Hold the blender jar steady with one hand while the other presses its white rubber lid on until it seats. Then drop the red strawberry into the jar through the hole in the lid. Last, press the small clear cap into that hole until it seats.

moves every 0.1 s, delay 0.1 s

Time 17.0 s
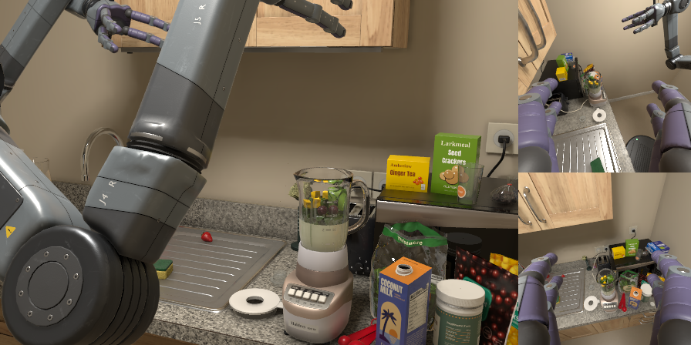C513 R513484464544534583586509451151t522413676i522587676m478587676r478413676e462553358 L433491567574538445440502420151t522588676i522412676m478412676r478588676e312545583

hold
Le503503500
Le508508501
Le512511502
Le514512502
Le515512502
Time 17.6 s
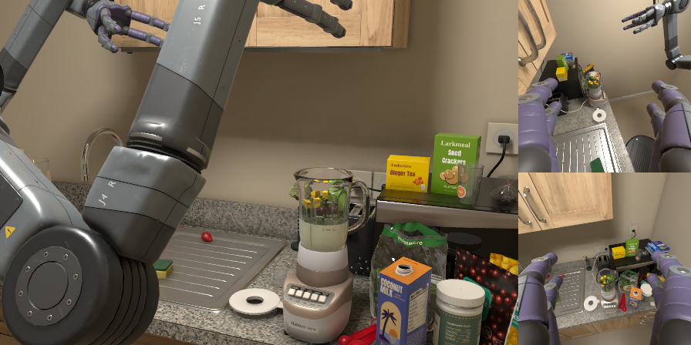C513 R513484464544534583586509451151t522413676i522587676m478587676r478413676e462553358 L433491567574538445440502420151t522588676i522412676m478412676r478588676e315548583

Le515512501
Le516512501
Le516512501
Le517512501
Le518512500
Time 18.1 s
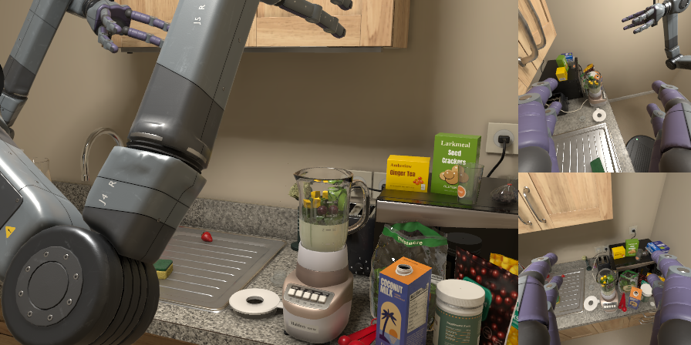C513 R513484464544534583586509451151t522413676i522587676m478587676r478413676e462553358 L433491567574538445440502420151t522588676i522412676m478412676r478588676e324554584

Le519511500
Le520511500
Le521511500
Le521511499
Le522510498
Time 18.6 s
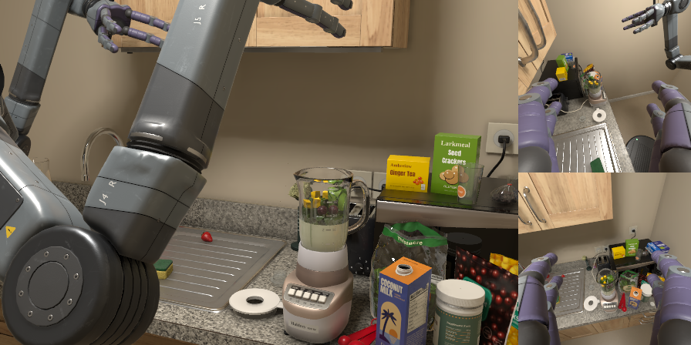C513 R513484464544534583586509451151t522413676i522587676m478587676r478413676e462553358 L433491567574538445440502420151t522588676i522412676m478412676r478588676e334561584

Lt500498500i500502500m500502500r500498500e523510498
R500509502 L507502493t500495500i500505500m500505500r500495500
R500523506 L517505483t500495500i500505500m500505500r500495500e507503499
R500536511501501499500 L528505474500499501500t500496500i500505500m500505500r500495500
R500546513501502498500 L536502468501497501500t500497501i500507502m500507502r500494502
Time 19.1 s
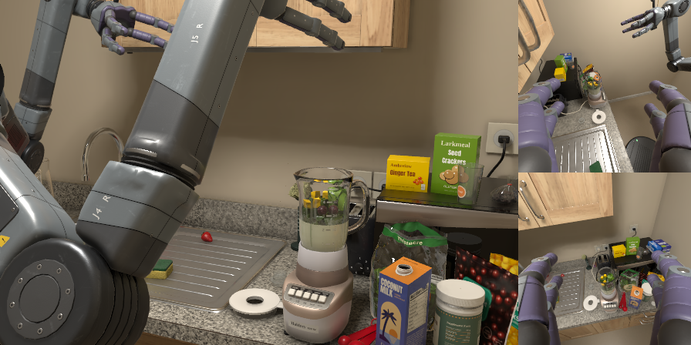C513 R513491466544533583586509450151t522413676i522587676m478587676r478413676e460556358 L438492562574538445440502420146t522583676i522417676m478417676r478583676e343565583

R500551515501503497500e466536502 L540501466501496502500t500501500i500501500m500501500r500499500
R500551515501503497500e463535503 L542500467501496502500t500497502i500507502m500507502r500493502
R500551516501503497500e461530502 L544502470501496502500t500486503i500521503m500521503r500478503
R500551516501503497500e459526500 L544507472501496502500t500499500i500500499m500500499r500500499
R499551516501504497500e459523501 L542517477500495502500t500503498i500493498m500493498r500507498
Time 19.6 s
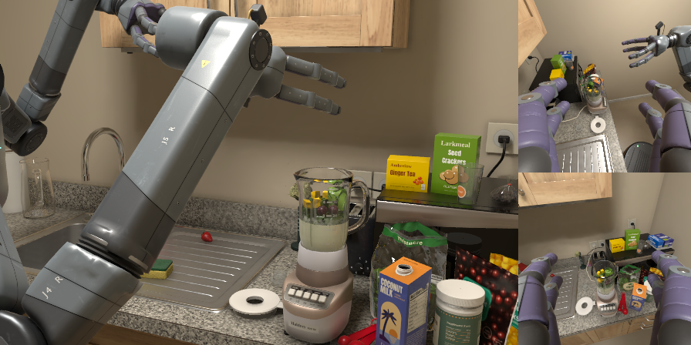C513 R514518474550529581584505446151t522413676i522587676m478587676r478413676e441574359 L461494545575544451445501417123t522574679i522432679m478432679r478568679e342550592

R499551515501504497500e460519501 L540527484500495501500
R500551515501503497500e461516501 L536536491501495501500
R500551515502503498500e463513502 L530543497501495502500
R500551516502503498500e466510502 L525547501501495502500
R500552516501503497500e470508503 L521549503501495502500
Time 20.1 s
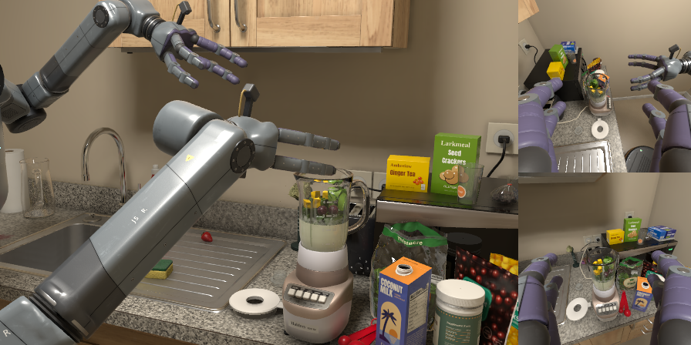C513 R514546482557524579580502441151t522413676i522587676m478587676r478413676e419584360 L480512538577548458452500412141t522581676i522420676m478420676r478580676e341536597

R500551515501503497500e475507504 L518551504501495503500
R500549514e480505504 L515552504501494503500
R500540512500501499500 L513552504501494503500
R500530508 L510553504501495503500
R500517505 L508553503501495503500
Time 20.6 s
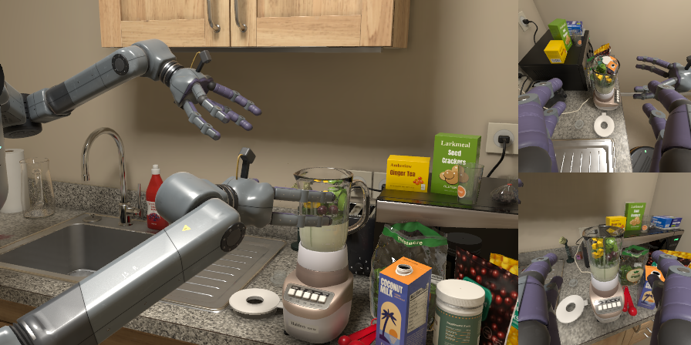C513 R515571490561521576578499438151t522413676i522587676m478587676r478413676e407587363 L489540540577553466460499408141t522581676i522420676m478420676r478580676e341541595

R500506502 L506553501501495503500
L505553500501495503500
L503553499502495503500
L501553497502495503500
L500553495501495503500
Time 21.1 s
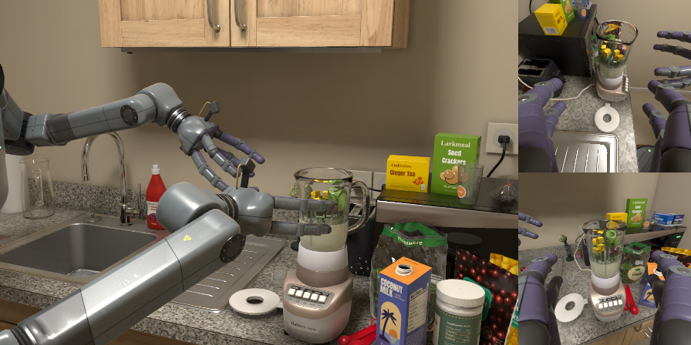C513 R515574491561521576578500438151t522413676i522587676m478587676r478413676e407587363 L491569541577559474468499405141t522581676i522420676m478420676r478580676e340551591

L499553494501495503500
L498553493501496503500
L498553492501496502500
L498553491501496502500
L500551491501497502500e499522481
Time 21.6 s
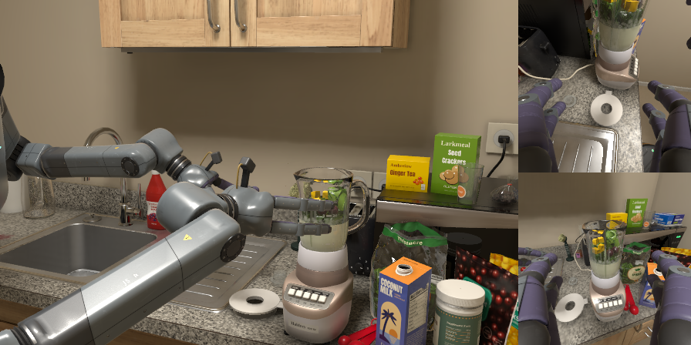C513 R515574491561521576578500438151t522413676i522587676m478587676r478413676e407587363 L491599538576563481476500403141t522581676i522420676m478420676r478580676e338565581

L502550492e501519483
L503542495500499501500e501516484
R500500500 L503531497e502512487
L503517498e502506493
Le501503498
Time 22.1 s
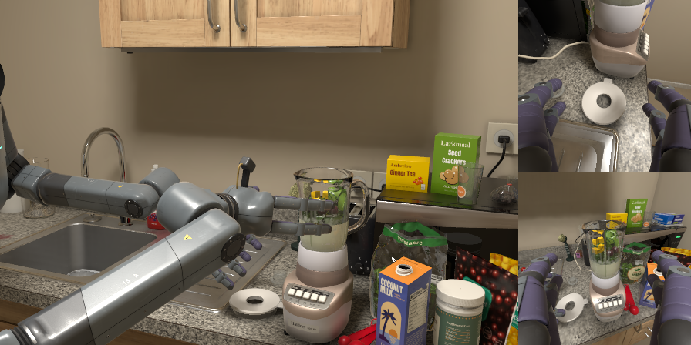C513 R515574491561521576578500438151t522413676i522587676m478587676r478413676e407587363 L492621534575565483478500402141t522581676i522420676m478420676r478580676e338575572

hold
hold
hold
hold
R506507508t500506500i500494500m500494500r500506500 L508511499t500495500i500504500m500504500r500496500
R513515516t500512500i500488500m500488500r500512500 L516522498
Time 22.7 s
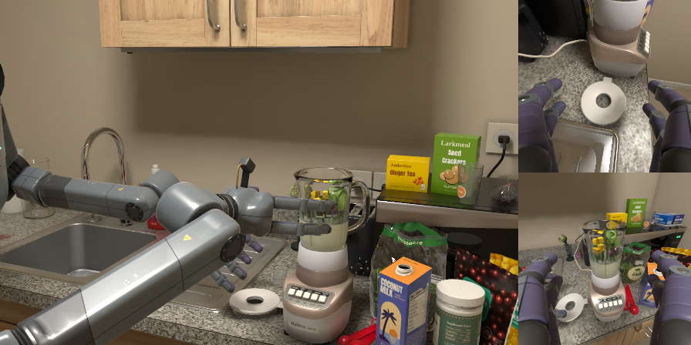C513 R515574491561521576578500438151t522413676i522587676m478587676r478413676e407587363 L492621534575564483478500402141t522581676i522420676m478420676r478580676e338576571

R520522524t500511500r500511500 L519525497t500498500i500501500m500501500r500500499
R524525529t500509500i500496500m500496500r500504500 L516523498t500497501i500504501m500504501r500496501
R525525531501500500500i500496500m500496500r500504500 L511519499t500499500i500501500m500501500r500499500
R523522531t500496501i500496501m500496501 L506516499501500499500t500499501i500505501m500505501r500495501
R520517527t500499501i500490501m500490501r500510501 L502515499t500495500i500510501m500510501r500490501
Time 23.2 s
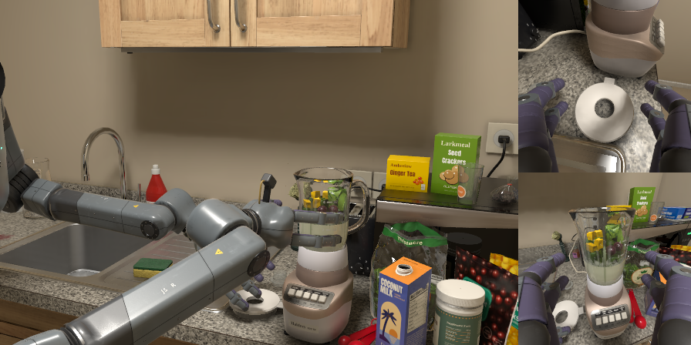C513 R526585504561520577578500438130t522427676i522576676m478576676r478424676e417591374 L500633533575565483478500402131t522575677i522425677m478425677r478575677e346582565

R517512522t500501499i500499499m500499499r500501499 L501514500t500499500i500501500m500501500r500498500
R514508517t500504500i500497500m500497500r500504501e510503520 L501508500t500495500i500506501m500506501r500494501
R510505513t500501499i500503499m500503499r500497499e506503517 L500503500t500503499i500494499m500494499r500506499
R505502507t500501500e503501509 Lt500503499
Re501500503
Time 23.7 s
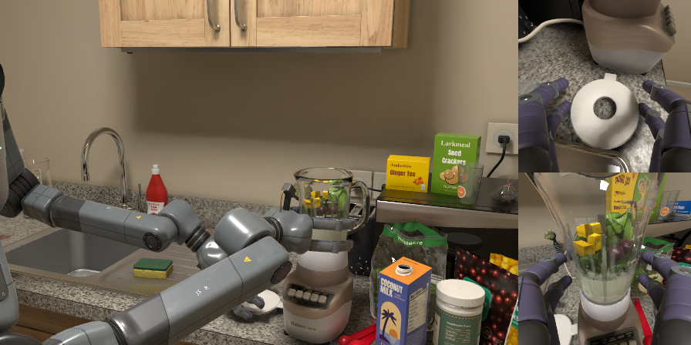C513 R535591515561520577578500438124t522427677i522570676m478570676r478430677e426593384 L501639533575564484478501402122t522572677i522431678m478431678r478570677e346584563

Li500497499m500497499
Rt500505500i500496500m500496500r500504500 Lt500493500i500502499m500502499r500497499
Rt500513500i500488500m500488500r500512500 Lt500485500i500510499m500510499r500489499
Rr500512500 Lt500487500i500511500m500511500r500489500
Ri500488500m500488500r500512500 Li500511500m500511500r500495500
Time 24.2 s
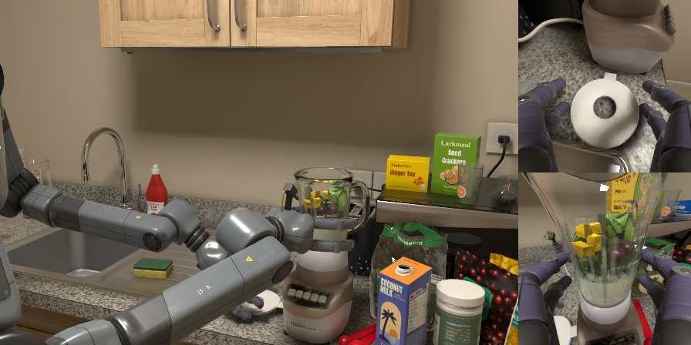C513 R535591515561520577578500438116t522433676i522568676m478568676r478432676e426593385 L501639533575564484478501402120t522568676i522429676m478429676r478571676e346584563

Rt500496500i500499500m500499500r500501500 Lt500506501i500501501m500502501r500497501
R500500500t500496500i500495500m500496500r500504500 Lt500503501i500504501m500507501r500491501
Rt500501501i500490501m500492501r500508501 Lt500498501i500509502m500512502r500485502
Rt500506500i500486500m500487500r500513500 Li500510501
R499500500m500489500 Lt500491499i500512499m500517500r500483500
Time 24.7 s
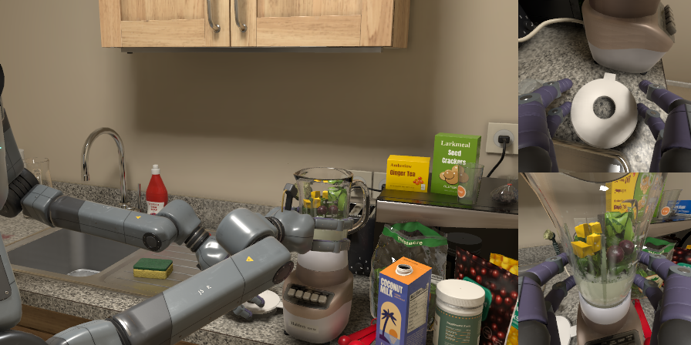C513 R535591516561520577578500438106t522435677i522560676m478558676r478442676e426593385 L501639533575564484478501402106t522565677i522439677m478434676r478565676e346584563

Rt500511499i500481499m500484499r500518499 Lt500493500i500508499m500516500r500484500
Rm500484499
Rt500511500i500481499m500483499r500518499 Lt500507500i500490500m500502500r500499500
R500500500t500511500i500480499r500519499 L500498500t500505499i500489499m500501499
L500495500r500501499
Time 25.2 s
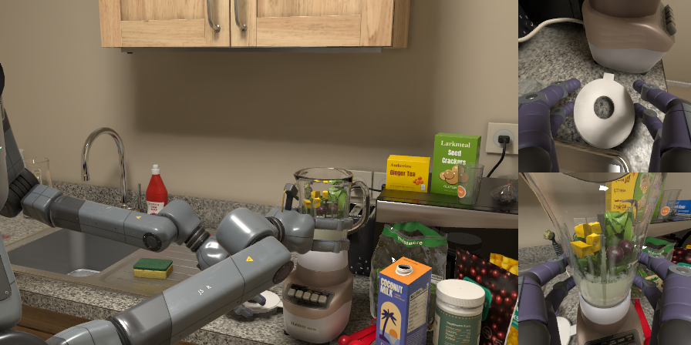C513 R535591516561520577578500438101t522439676i522559676m478556676r478443676e426593385 L501639533575564484478501402088t522557677i522449677m478439676r478560676e346584563

L500489500
L499479500
L499468501
L500458501
L500451502500501500500m500502500r500498500e503487518
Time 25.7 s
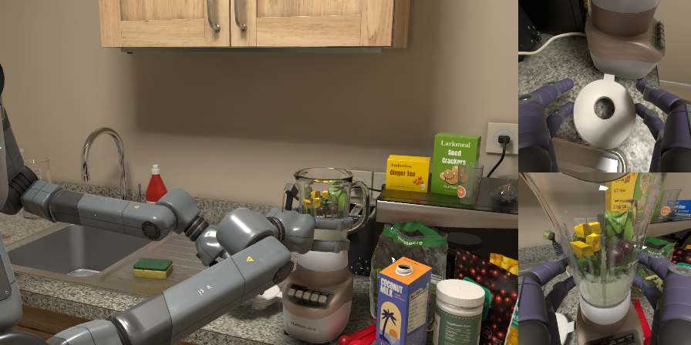C513 R535591516561520577578500438101t522438676i522558676m478556676r478442676e426593385 L501630533575564484479501402102t522561676i522439676m478438675r478562675e346582565

L500447502e505484520
L500447502m500503501r500497501
L500448502500501501500
L500448502m500504501r500496501
L500447502500501500500e511486516
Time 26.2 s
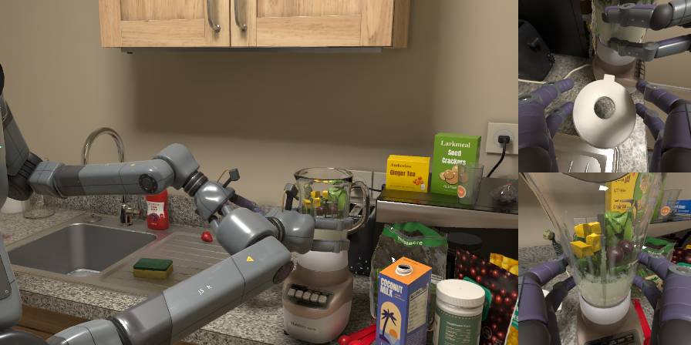C513 R535591516561520577578500438101t522438676i522558676m478556676r478442676e426593385 L501602534575564483477501403102t522560676i522439676m478438676r478563676e348575574

L501447502499501500500m500505500r500495500
L501447502
L502447501500501500500r500495500
L504448500r500495500
L506448499500501500500m500505500r500494500e527488509
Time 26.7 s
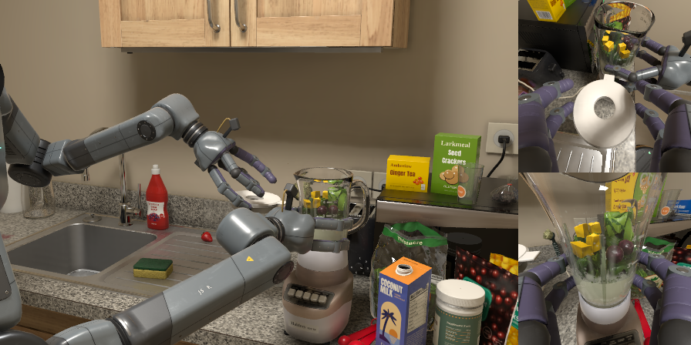C513 R535591516561520577578500438101t522438676i522558676m478556676r478442676e426593385 L501573535575564482476500403102t522560676i522439676m478438676r478562676e356569580

L509449498
L514452495500501500500
L523459490
L529470486m500506500
L528483487m500506501
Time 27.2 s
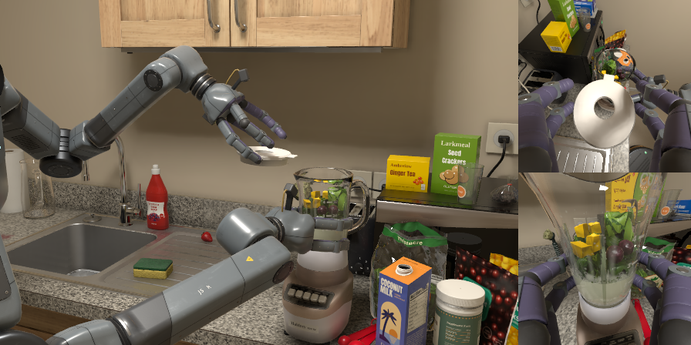C513 R535591516561520577578500438101t522438676i522559676m478556676r478443676e426593385 L508547533574564481475500403102t522560676i522439676m478439676r478561676e376563582

L521494491r500495501
L510499497
hold
R499500500
L499500500r500494500
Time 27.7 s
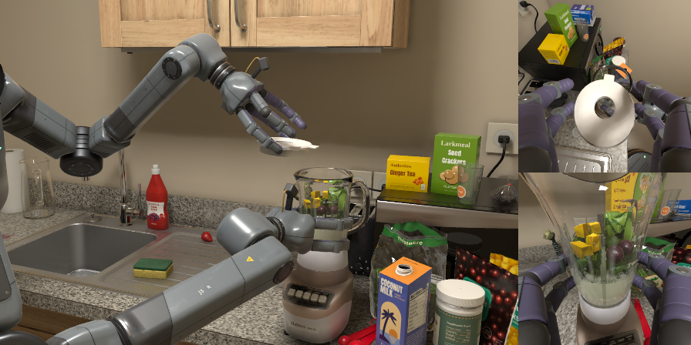C513 R535591516561520577578500438101t522438676i522558676m478556676r478442676e426593385 L517543528574564481475500403102t522561676i522439676m478440676r478561676e387562578

L503500498
L512501493
L523502488m500505500
L531502484499500499500r500495500
L534502482
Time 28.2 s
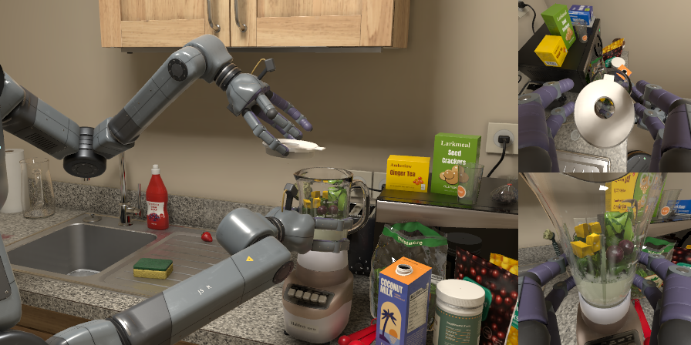C513 R535591516561520577578500438101t522438676i522558676m478556676r478442676e426593385 L522544526574564481475500403102t522561676i522439676m478440676r478560676e392562576

L531502484500500498500e523495488
L525503487m500504499
L517506491r500496500
L510509495
L504513497
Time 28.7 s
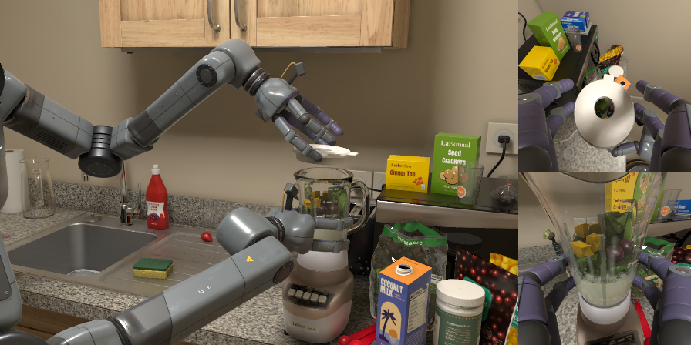C513 R535591516561520577578500438101t522438676i522558676m478556676r478442676e426593385 L537546518575563480475500403102t522561676i522439676m478440676r478560676e403560569

L501514499
L499512501
L499510501r500496500
L499510500m500504501
L500509500
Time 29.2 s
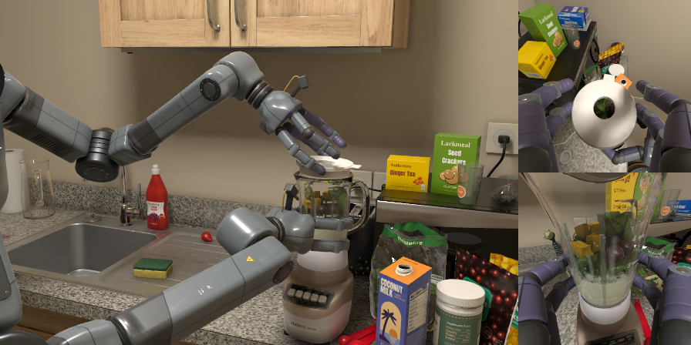C513 R535591516561520577578500438101t522438676i522558676m478556676r478442676e426593385 L538552517575563480474500403102t522561676i522439676m478439675r478561676e402563568

L500504500
Lm500507501
Lm500508501
Lm500509501
Rt500517499i500472497m500475497r500527497 Lt500507500i500494500m500503501r500500501
Rt500529497i500456492m500459492r500543492 Lt500512500i500488500m500496501r500506501
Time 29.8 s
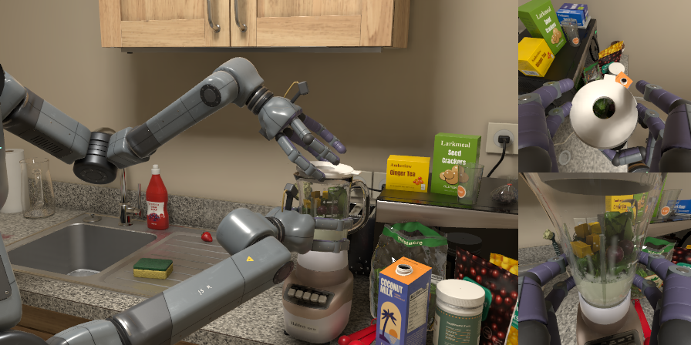C513 R535591516561520577578500438101t522438676i522558676m478556676r478442676e426593385 L538555517575563480475500403102t522560676i522439676m478436676r478563676e401564568

Rt500537495i500446487m500448487r500553487 Lm500494501r500507501
Rt500537495i500445487r500553487 Li500493500m500493501r500507501
Ri500446487 Lm500495500r500505500
Rt500536495m500449488r500552488 Lm500497499r500502499
Ri500447488m500450488r500551488
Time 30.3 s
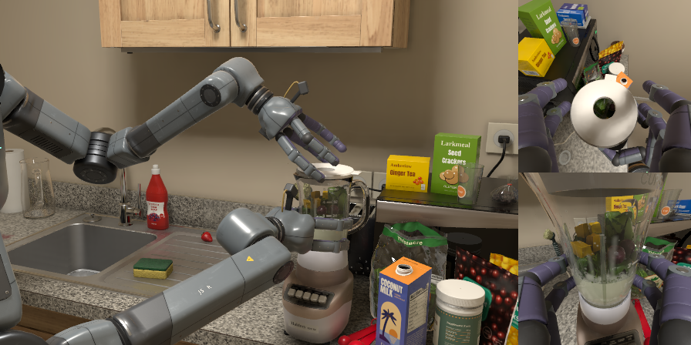C513 R535592516561521577578500438099t522440676i522558676m478555676r478444676e426593385 L538555517575563480475500403125t522572676i522428676m478429677r478573677e401564568

hold
L500499500
Rt500535495i500448488m500451488 L500497500
L500494500
L500493500t500498500i500501500r500499500
